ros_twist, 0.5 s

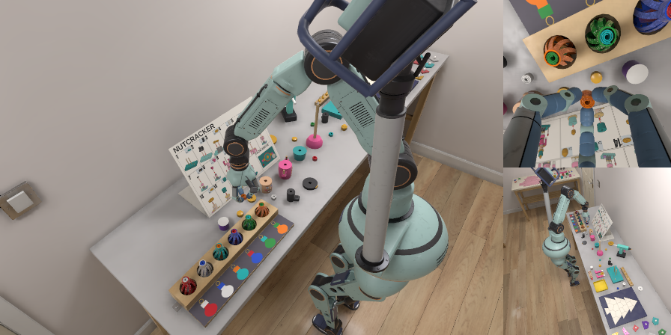R 363 227 112, 0 -1 -100, 79 61 -1, 17, tips 0 -16 146, 14 8 146, -16 9 146. Base. Camera -166 748 970, 49 -53 -70, -77 -63 -6

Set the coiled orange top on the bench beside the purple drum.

twist: {linear: {x: 0.080, y: 0.263, z: -0.031}, angular: {x: 0.00, y: 0.00, z: 0.00}}
gripper: {position: 0.003}
thumb: {thumb_x: 0.000, thumb_y: 0.000, thumb_z: 0.000}
index: {index_x: 0.000, index_y: 0.000, index_z: 0.000}
middle: {middle_x: 0.000, middle_y: 0.000, middle_z: 0.000}
cmd_vel: {linear: {x: 0.000, y: 0.000}, angular: {z: 0.000}}
